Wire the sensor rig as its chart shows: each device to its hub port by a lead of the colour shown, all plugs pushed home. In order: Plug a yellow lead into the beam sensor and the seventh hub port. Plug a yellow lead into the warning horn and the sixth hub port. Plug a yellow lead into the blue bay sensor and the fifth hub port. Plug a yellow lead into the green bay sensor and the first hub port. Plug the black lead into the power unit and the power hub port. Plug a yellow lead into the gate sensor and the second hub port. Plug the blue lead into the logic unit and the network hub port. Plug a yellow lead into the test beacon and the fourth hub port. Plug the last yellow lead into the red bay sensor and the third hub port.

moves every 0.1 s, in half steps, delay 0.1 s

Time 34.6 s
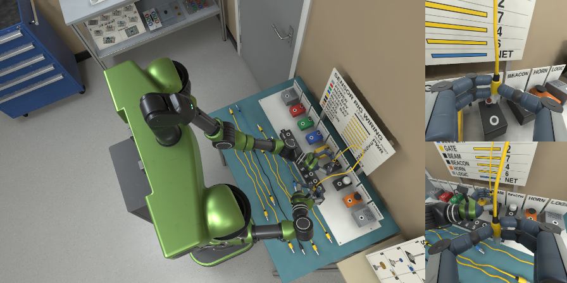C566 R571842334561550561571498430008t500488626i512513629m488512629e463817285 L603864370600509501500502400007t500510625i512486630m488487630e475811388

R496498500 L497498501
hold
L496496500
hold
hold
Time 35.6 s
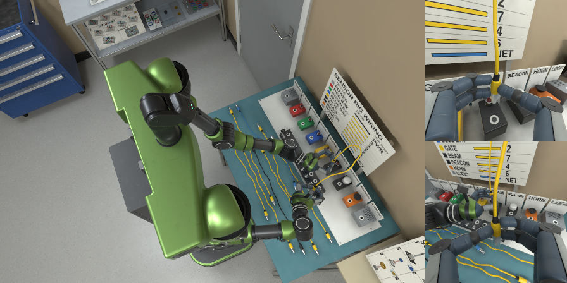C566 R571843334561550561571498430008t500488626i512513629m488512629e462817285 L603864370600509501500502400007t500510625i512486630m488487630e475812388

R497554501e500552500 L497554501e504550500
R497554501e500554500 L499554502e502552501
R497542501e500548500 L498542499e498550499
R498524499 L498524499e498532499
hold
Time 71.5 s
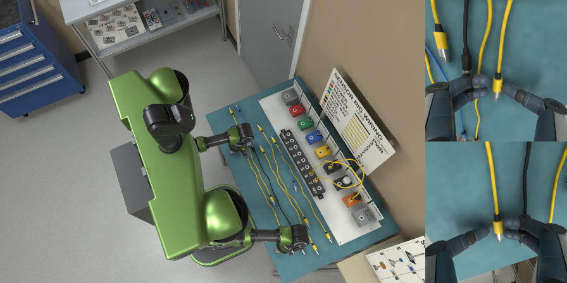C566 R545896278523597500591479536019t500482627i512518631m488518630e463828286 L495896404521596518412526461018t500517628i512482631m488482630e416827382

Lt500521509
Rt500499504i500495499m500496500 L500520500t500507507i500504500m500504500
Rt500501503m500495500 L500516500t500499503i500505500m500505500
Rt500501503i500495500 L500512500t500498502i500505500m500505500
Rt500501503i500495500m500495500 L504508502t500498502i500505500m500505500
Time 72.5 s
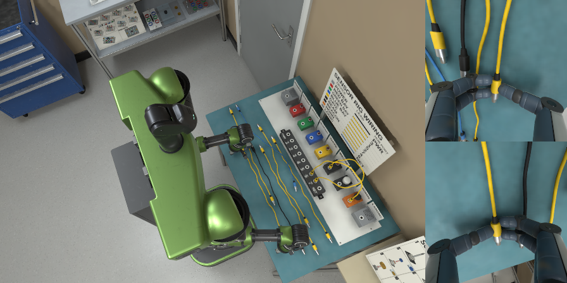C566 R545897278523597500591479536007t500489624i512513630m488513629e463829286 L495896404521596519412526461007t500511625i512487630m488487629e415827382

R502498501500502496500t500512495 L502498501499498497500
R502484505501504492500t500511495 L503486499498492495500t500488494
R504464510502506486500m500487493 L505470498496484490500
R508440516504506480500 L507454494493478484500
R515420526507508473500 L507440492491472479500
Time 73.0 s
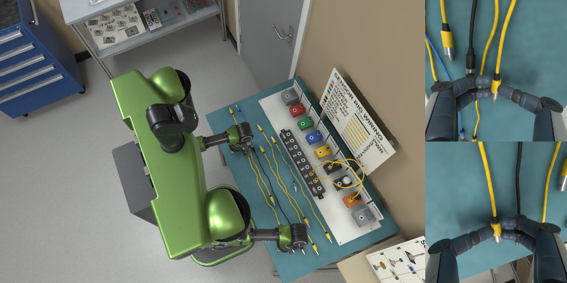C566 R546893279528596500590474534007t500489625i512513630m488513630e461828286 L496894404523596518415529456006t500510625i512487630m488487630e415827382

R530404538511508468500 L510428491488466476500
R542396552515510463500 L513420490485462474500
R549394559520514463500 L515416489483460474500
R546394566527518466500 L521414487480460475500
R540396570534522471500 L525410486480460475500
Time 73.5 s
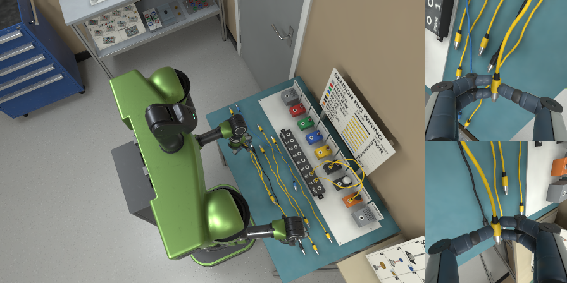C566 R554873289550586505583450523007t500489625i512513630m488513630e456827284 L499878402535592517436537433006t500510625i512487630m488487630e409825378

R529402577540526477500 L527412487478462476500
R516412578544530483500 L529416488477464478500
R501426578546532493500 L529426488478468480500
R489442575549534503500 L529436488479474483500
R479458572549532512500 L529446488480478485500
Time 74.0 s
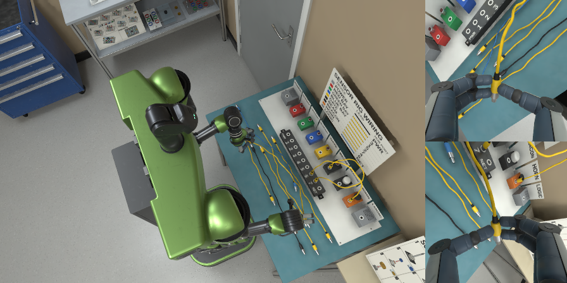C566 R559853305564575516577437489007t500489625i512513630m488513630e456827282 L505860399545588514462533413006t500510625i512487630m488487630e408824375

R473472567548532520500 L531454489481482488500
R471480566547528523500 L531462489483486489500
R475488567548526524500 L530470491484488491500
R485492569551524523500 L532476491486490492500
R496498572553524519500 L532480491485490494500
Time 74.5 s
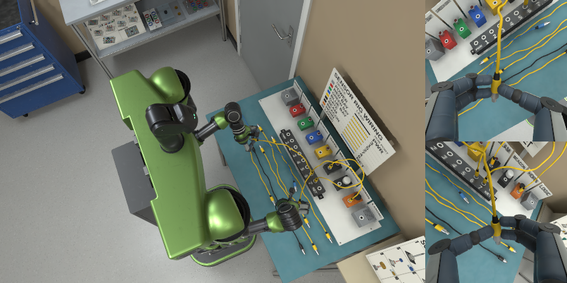C566 R554848320558576529578458453007t500489625i512513630m488513630e456827281 L511851397551586508475524406006t500510625i512487630m488487630e412825376

R509500573554522516500 L532484491485492494500
R517504574556522512500 L531488493487494495500
R522506572556522510500 L532490496487494495500
R521510571556524506500 L531494498488496493500
R512514565555526503500 L531496498488496493500
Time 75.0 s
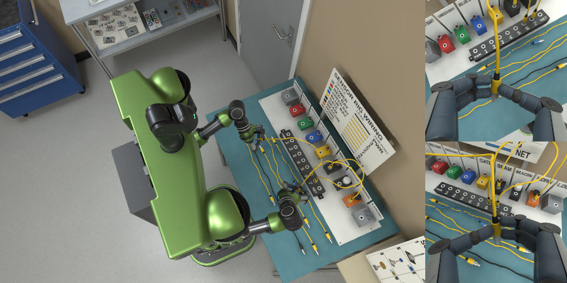C566 R556848336556568548571490430007t500489625i512513630m488513630e455826280 L519848396554584503482515403006t500510625i512487630m488487630e417827378

R497518559555528499500 L530496499487496490500
R487522557551532493500 L532498500487496490500t500489494i500515491m500514492
R485526559547536487500 L535500504486496488500
R492532562537540478500 L539502505487496484500
R503538566525544471500 L542506508486496481500
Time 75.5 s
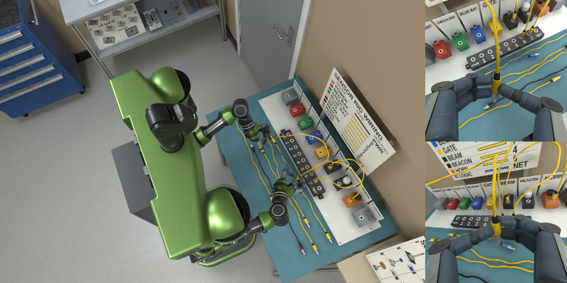C566 R556851350569546555554517418007t500489625i512513630m488513630e448824273 L526848396560580496485507401006t500511626i512487630m488487630e421828379

R512544570509548467500 L547508513486498477500
R518546572497550466500 L551512517485498472500
R521548569486550471500 L556518523486496466500
R523548566478552474500 L560526529486496460500
R523546559478548476500 L567532536488494454500
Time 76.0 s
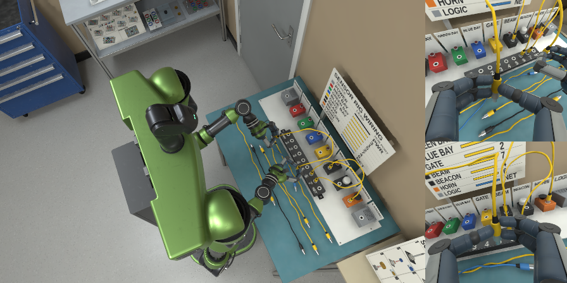C566 R561860364592526528526511404007t500489625i512513630m488513630e463826263 L537850399574567490488499401006t500511626i512488630m488488630e425829379

R523544548479542478500 L574540541493492448500
R528542533487530479500 L586548544497490445500
R532538517492518482500 L597556542499490444500
R534538507497506486500t500511495i500486491m500486491 L609562536502490447500
R536536502499500491500 L614564527504490454500
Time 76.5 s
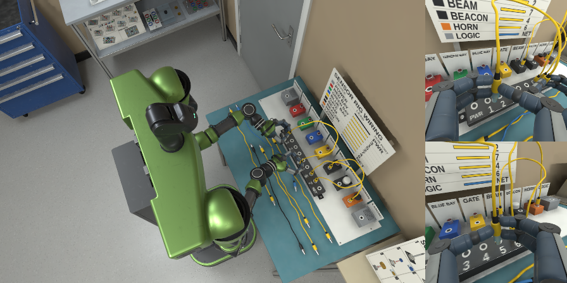C566 R567868372599513502503498400007t500489625i512513630m488513630e478830279 L556859408594534492492498400006t500511626i512488630m488488630e431830383

R535534499500498494500 L611562519504490463500
R530530499500498496500 L603558512504492474500
R524526499 L590550507503494482500
R520520499 L577540501503494488500
R514514497500498500500 L561532499503496493500
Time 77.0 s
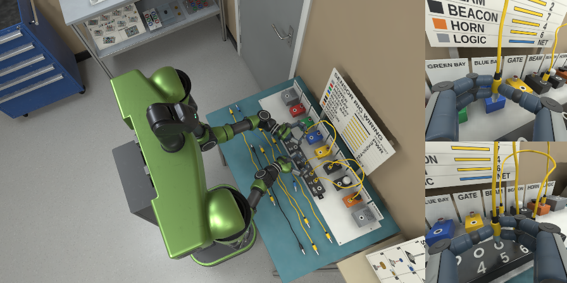C566 R574875373600509503503497400007t500488626i512512630m488512630e481830286 L578871412599511498498501400006t500511626i512488630m488488630e451829394

R512510498 L545524497
L529514499503498499500
R503502499 L514506497
L505502498
hold
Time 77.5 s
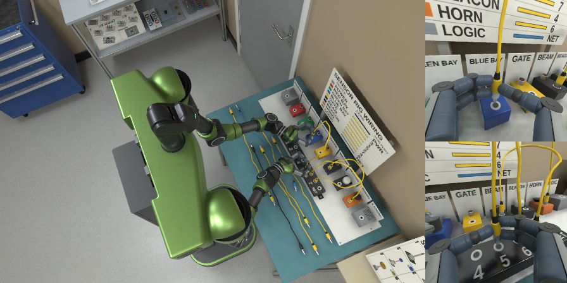C566 R576877373600509504504498400007t500488626i512512630m488512630e482830288 L586875412600509500500503400006t500511626i512488630m488488630e462827398

hold
Rm500487493
hold
hold
hold
hold
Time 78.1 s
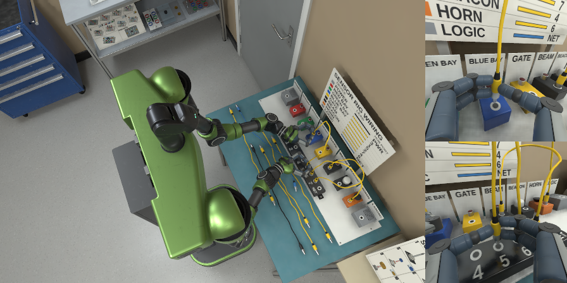C566 R576877373600509504504497400007t500488626i512512630m488512630e482830288 L587875412600509500500503400006t500511626i512488630m488488630e463827398

hold
R499498497
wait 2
R499502497504500502500 L497504497497500497500
R501506498505500504500 L495508496494500493500
R501510498 L495512496
R500512500 L496512498
R498512499 L496512498
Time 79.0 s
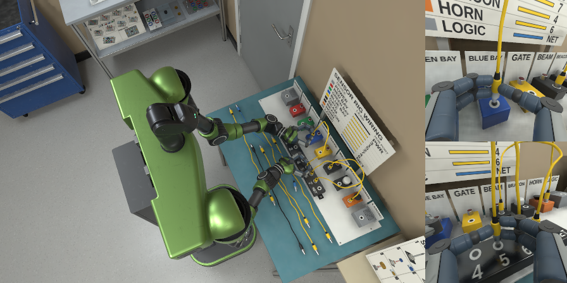C566 R577878372599511504504500400007t500488626i512512630m488512630e483830288 L586877411600506500500500400006t500511626i512488630m488488630e464826399

R498512499 L498510499
L498508499
R499504497
hold
hold
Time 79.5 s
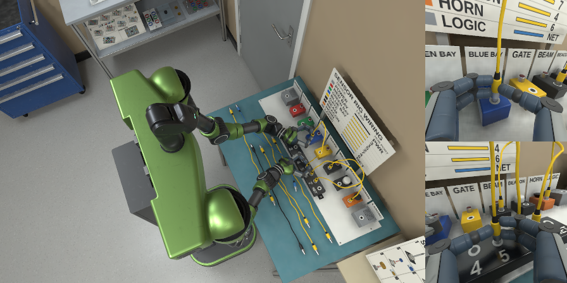C566 R576880372599511504504500400007t500488626i512512630m488512630e483830289 L586879411600506500500500400006t500511626i512488630m488488630e466825400

hold
hold
hold
hold
hold
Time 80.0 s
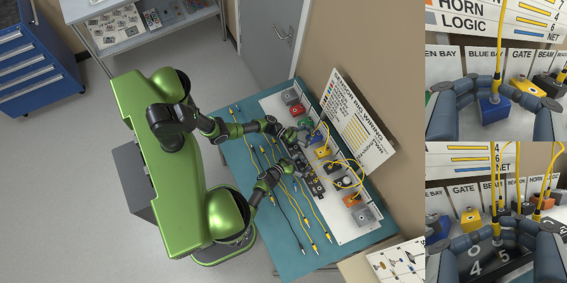C566 R577880372599511504504500400007t500488626i512512630m488512630e483830289 L586879411600506500500500400006t500511626i512488630m488488630e466825400

hold
hold
hold
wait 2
R500506500t500512493m500488492 L499506497
R500510500 L499510497
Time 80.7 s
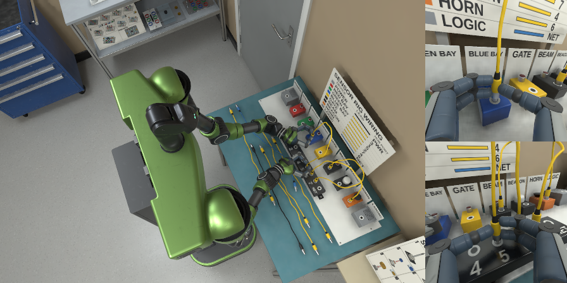C566 R577880372599511504504500400007t500488626i512512630m488512630e483830289 L586879411600506500500500400006t500511626i512488630m488488630e466825400

R498516499 L498516499
R499518497 L498516499
R499518497 L498518499
R501520498 L498520499
hold
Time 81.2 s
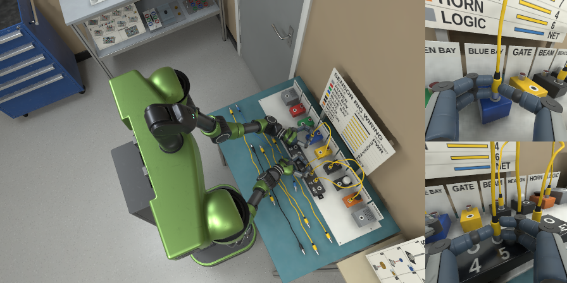C566 R576882372599510504504500400007t500488626i512512630m488512630e484830291 L586880411600505500500500400006t500511626i512488630m488488630e469824401

hold
hold
hold
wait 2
R499504497t500506497i500492496m500493497 L501502498t500494498i500507496m500507496
R496498498t500499500i500499500m500499500 L499496497t500500501i500501500m500501500
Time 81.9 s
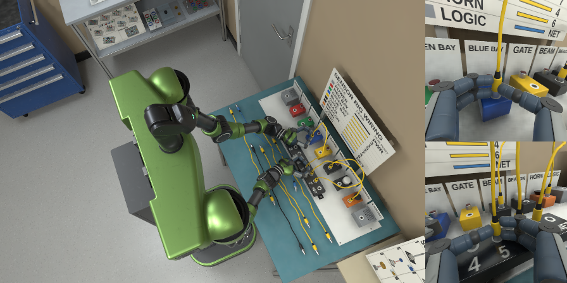C566 R577883372599510504504500400007t500488626i512512630m488512630e484830291 L586881411600505500500501400005t500511626i512488630m488488630e470824402

R490496498t500499500i500501500m500501500 L494488498500500500500t500502500i500499500m500499500
R479492498t500498500i500503500m500503500 L490478498501500498500t500503500i500498500m500497500
R462486497t500498500i500503499m500503499 L478466500t500503499i500497499m500496499
R445476497501502498500 L464454498t500503500
R431466495t500498501i500503500m500503500 L445448497500500496500i500497500m500497500
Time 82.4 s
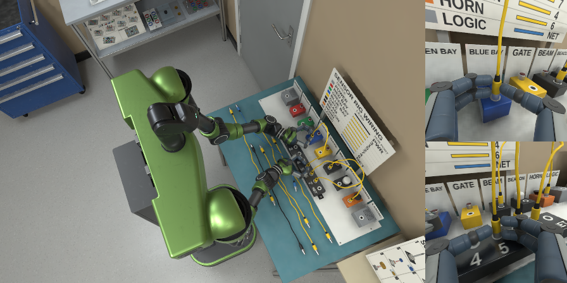C566 R574882372599511504504500400012t500486626i512515630m488515630e483830288 L585879412600506500500500400011t500514626i512486630m488485630e464826399

R424454495501498498500t500497502 L430444497t500503502i500497501
R424446484494486500500t500497503m500502501 L414446499t500503503m500498501
R427442472487472499500t500497502 L399446500503502499500
R434446460478458500500 L379448500508500501500t500502501
R441450450472450499500 L364452500516498502500t500501501
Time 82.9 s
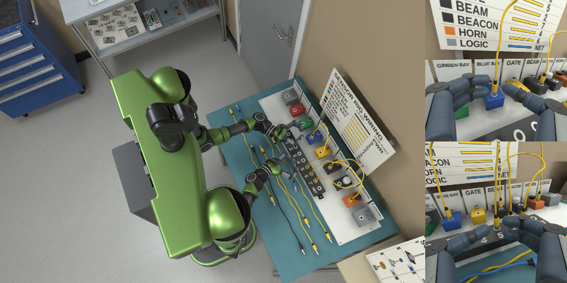C566 R559873370599511510510497401019t500482629i512518630m488518630e477830275 L570868412600505500500500400019t500518629i512482630m488482630e445830391

R447460444463448500500 L352464502526496506500
R453466442457448500500 L355474510535494510500
R455472445452452502500 L389486533547496513500
R458478448446456504500 L427494557554500516500
R460488449443460507500 L457500573561506521500
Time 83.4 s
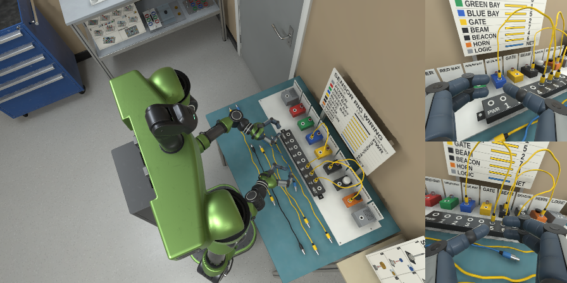C566 R548865360589519541545472415020t500481629i512518630m488518630e460823255 L541861413599510503501520402020t500519630i512482631m488482631e424828374

R465498449442462511500 L468504578562508523500
R467504450442466511500 L465504576562510528500
R468508452441468513500 L453502572561508529500
R467512454439468512500 L440498566560508533500
R470516457438468514500 L430498560556506538500
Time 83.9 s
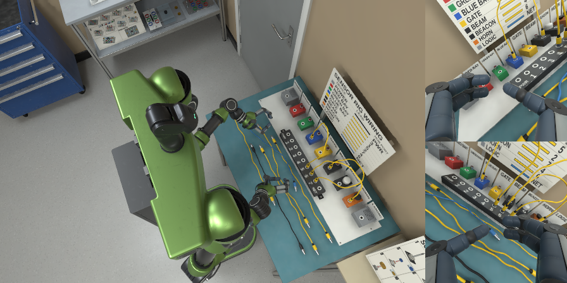C566 R540864350574543551567447448020t500481629i512518630m488518630e447818255 L532861429597524505489559420020t500519630i512482631m488482631e427828372

R471520460438470514500 L419498555554506542500
R474524463437470515500 L409500554550504546500
R475530466439472516500 L401502552547504549500
R476534469439472518500 L395504550543502554500
R477544471438474520500 L392512549537500558500
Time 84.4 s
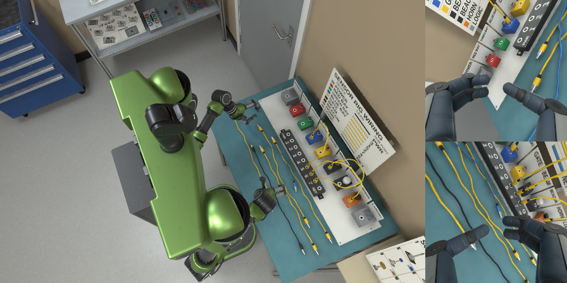C566 R534869341558571540579440491020t500481629i512518630m488518630e451821259 L514861441586548515465578449020t500519630i512482631m488482631e427828368

R479554476438476520500 L390518548531500560500
R483562482444480520500 L395528552524500564500
R487564488451486519500 L404538556518500566500
R491562494463490517500 L425556562511504567500
R494554498472494515500 L445574562502506568500
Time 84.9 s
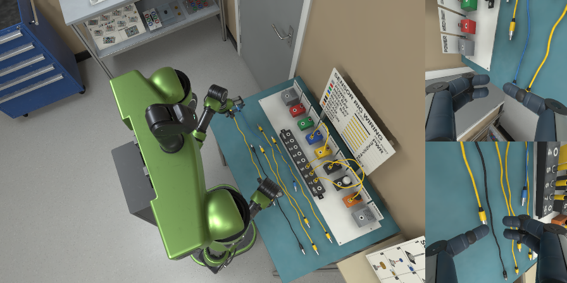C566 R529881334542589515585455527020t500481629i512518630m488518630e464827266 L491866452559576528433565465020t500519630i512482631m488482631e428828369

R497536501 L465586555493506560500
L480590539485504548500
R498506499 L488580523482502534500
L494564510485502522500
L497538503
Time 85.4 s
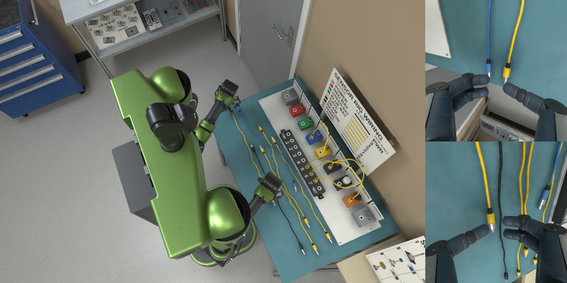C566 R529888334536593505587464534020t500481629i512518630m488518630e469828271 L483884462526594522412533466020t500519630i512482631m488482631e436830383

hold
L499504497499500502500
hold
hold
hold
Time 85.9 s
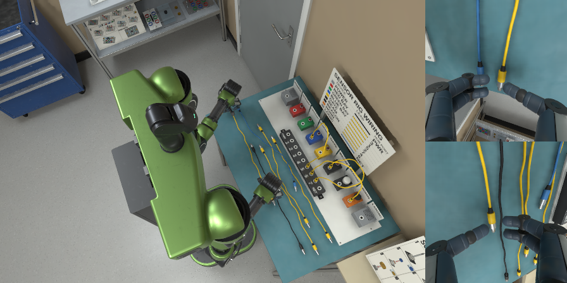C566 R528888334536593505587464534020t500481629i512518630m488518630e469828271 L482889462522596518410527465020t500519630i512482631m488482631e438830386

hold
L498500499
R496498498 L494500498 B501500500
R491500496 L491500496 B504500500
R485500494 L485498494 B506500500
R482500491 L481498492 B509500500
R477500488 L479500489 B511500500
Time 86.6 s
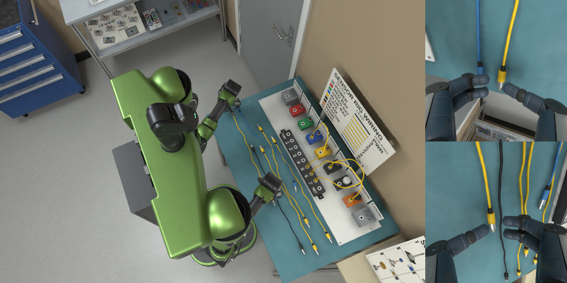C566 R529888334536593505587464534020t500481629i512518630m488518630e470828270 L482889462522596518410527465020t500519630i512482631m488482631e439830386

R473500487 L473500487 B513500500
R469500487 L469500485 B513500500
R465500486 L465498486 B514500500
R463498485 L463498485 B515500500
R463498485 L463498485 B516500500
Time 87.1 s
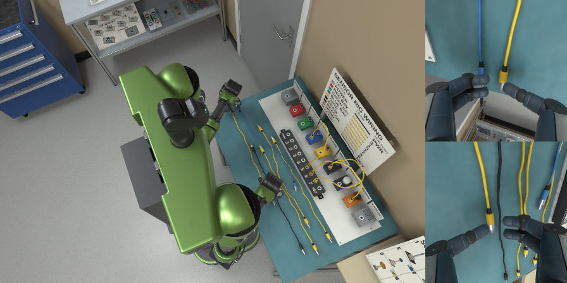C566 R529888334536593505587464534020t500481629i512518630m488518630e474827268 L483889462522596518410527465020t500519630i512482631m488482631e443830384

R464500483 L464500483 B515500500
R466500484 L467500485 B514500500
R467500485 L467500486 B513500500
R470500488 L470498488 B512500500
R474500489 L474500489 B510500500
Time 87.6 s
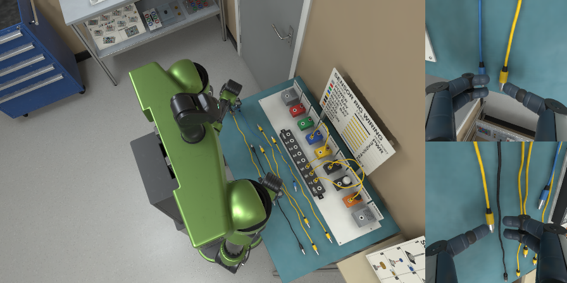C566 R529888334536593505587464534020t500481629i512518630m488518630e479825264 L483889462522596518410527465020t500519630i512482631m488482631e448829382

R480498492 L480500492 B507500500
R485498494 L485498494 B504500500
hold
hold
hold
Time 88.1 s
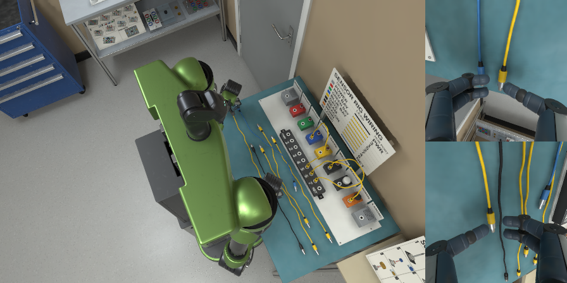C566 R529888334536593505587464534020t500481629i512518630m488518630e482823262 L482889462522596518410527465020t500519630i512482631m488482631e450829380

hold
hold
R500518500496502509500 L500504500499500502500
R501534498492502519500 L498508499498502506500
R501540498493502517500 L499512497497502507500
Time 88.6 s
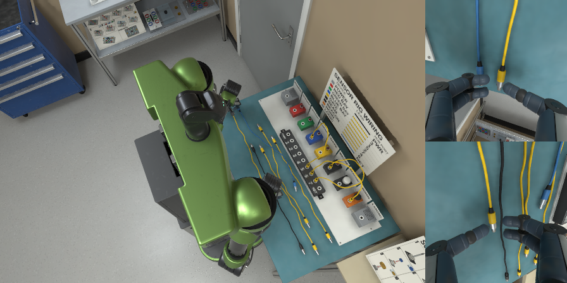C566 R528889334535593504587465534020t500481629i512518630m488518630e482824263 L482889462521596518410526465020t500519630i512482631m488482631e450829380

R498534499 L499512497497504507500
R489522495498500504500 L498512499497502507500
R481510492 L496514498498502506500
R487500495 L499518497498502504500
R498498499t500499501 L499524497
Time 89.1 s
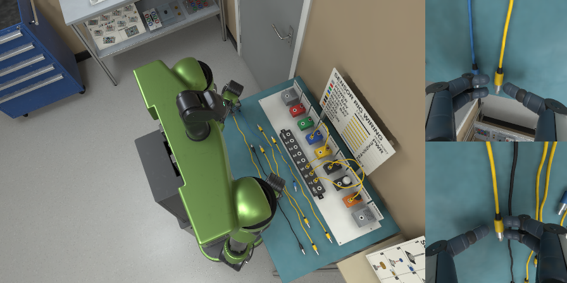C566 R527895333528596501590473534020t500481629i512518630m488518630e482825266 L481892462517597515408521466020t500519630i512482631m488482631e450829382

R506508502 L499530497
R506518502t500499501 L498532499
R504520502 L498524499
Lt500502502
Rt500495504 Lt500505504
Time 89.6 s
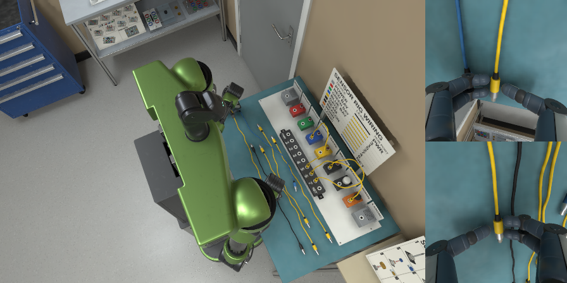C566 R527896333528596501590474534017t500484626i512518630m488518630e482825267 L481896461516598515408520467017t500516627i512482631m488482631e451829382

Rt500494505
Rt500492506 Lt500507505
Rt500492507 Lt500508506
Rt500499505i500495500m500495500 L504514500t500500504i500505500m500505500
R506514502t500500504 L504516500
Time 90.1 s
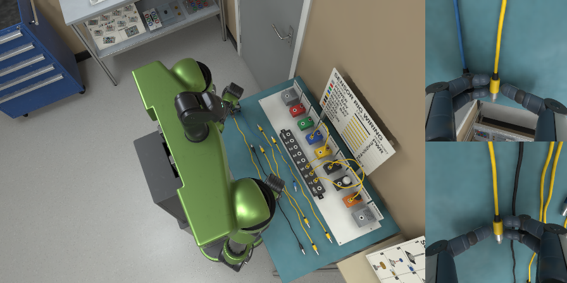C566 R526896333527596501590474534017t500484626i512518630m488518630e482825267 L481896461516598515408520467017t500516626i512482631m488482631e451829383

R506516502t500501503i500495500m500495500 L506518500t500499504i500505500m500505500
Rt500496504i500499500m500499500 Lt500504504i500501500m500501500
Rt500502500i500495497m500495497 Lt500499500i500505497m500505497
Rt500508496i500489494m500489494 L504516502t500492496i500511494m500511494
Rt500512493i500486492m500486492 Lt500487493i500514492m500514492
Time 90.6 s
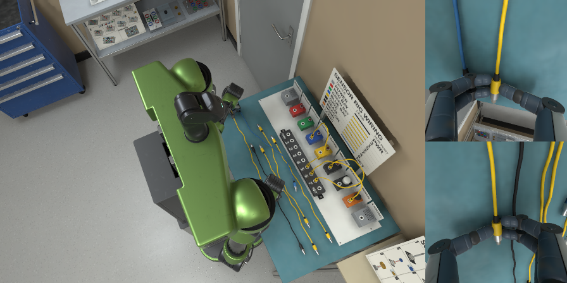C566 R527897333528596501590473534009t500488625i512515631m488515631e483825267 L481897461516598515408520467010t500512625i512485630m488485631e451829383

Lt500489494
R502506501500502500500m500486493 L503510499t500489495i500513494
R503496503504506502500t500510496 L503500497502500501500
R502484505506512502500 L504488495504502500500
R503464508511520505500 L504468491510502497500
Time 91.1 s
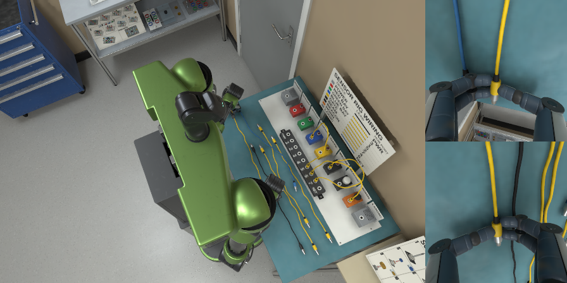C566 R527897333528596501591473533007t500490623i512514630m488514630e482825267 L481897462516597515408520467007t500511624i512486629m488486630e451829382

R501446509516530504500 L505446489514504497500
R499424513523538507500 L511422485518504492500
R500408517527544509500 L520406482522504489500
R499400523529546509500 L545400490522504483500
R500400526529544509500 L570400498522506479500
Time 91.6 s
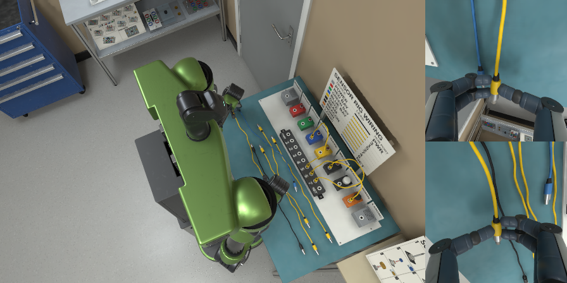C566 R527885336525597508596475509007t500490625i512514630m488513630e478824266 L483886459520595525408527471007t500511624i512486630m488486630e446828376

R503402534529542508500 L586402501518504471500
R506402539529540508500 L590402496516498466500
R505406545529536508500 L589406489508488458500
R504412549527534507500 L584412480502480453500
R505426552524528504500 L574426476493474449500
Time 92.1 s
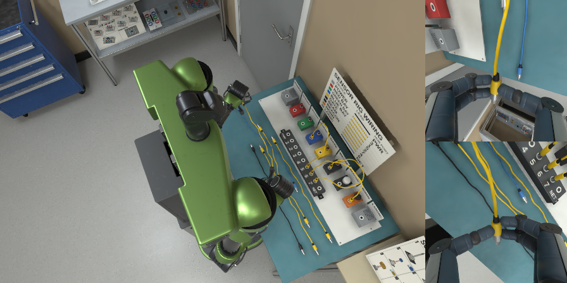C566 R528864344523595521595483475007t500490625i512514630m488513630e473823266 L500864459538585537416548476007t500511624i512486630m488486630e442827376

R505438552523524503500 L565440473486470451500
R506454550519518501500 L557454471478466454500
R506466548517516500500 L549466470472466458500
R507476546513512499500 L542476472466466460500
R506482543512510498500 L535484471462466465500
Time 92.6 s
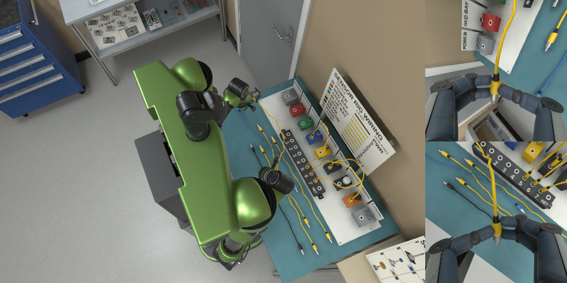C566 R529851355525592531589490456007t500490625i512514630m488513630e477824268 L515851453556573540444569454007t500511624i512486630m488486630e442827377

R506486543512510496500 L533488472459468468500
R506490543512510496500 L534490471458470470500
R508492544514510497500 L534490471456472471500
R510494545516510498500 L533492468453474472500
R511496548520508498500 L532494470450476475500
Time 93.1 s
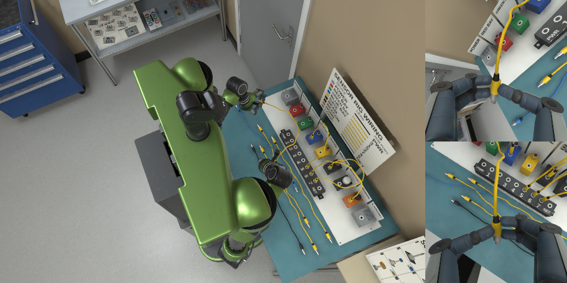C566 R531848364530588536585493449007t500490625i512514630m488513630e482826269 L523849447563569534474561425007t500511624i512486630m488486630e443827377

R514500549525508497500 L533498468449478477500
R516504552528508496500 L533500468447482476500
R519506553533506494500 L531502467448486474500
R521512558538506492500 L531508467447492470500
R527518561544506488500 L531516467450496469500
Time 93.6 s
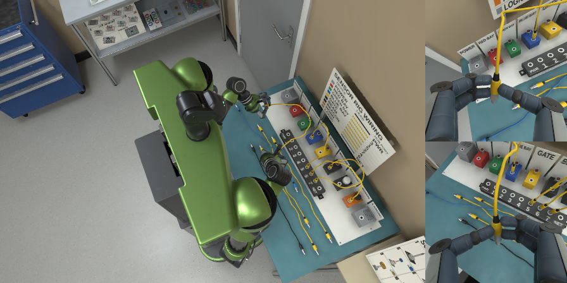C566 R534848376534580549582500443007t500490625i512514630m488513630e483826270 L530848440571568519496531405007t500511624i512486630m488486630e445828377

R531528560549508481500 L530524469459500464500
R536536560552508474500 L528530473468502461500
R539546557551512469500 L531538476481504458500
R542552556547514463500 L538546481488504454500
R546558558540516460500 L565554490495508455500
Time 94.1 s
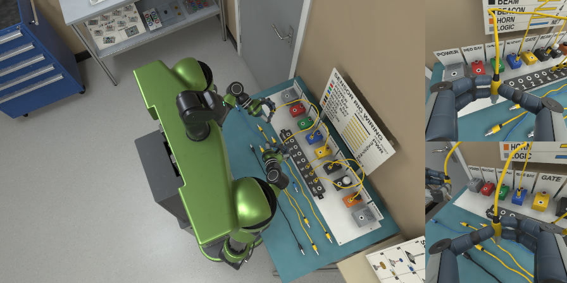C566 R541854390546554570580509441007t500489625i512514630m488513630e482825268 L538853434587550502501503400007t500511624i512486630m488486630e446828376

R550564557531516461500 L592560497498512456500
R552568558523516464500 L614562501501512460500
R551570555517514468500 L622564502500508463500
R547564549511512472500 L614558501501504472500
R539556542509510478500 L602552499500502478500
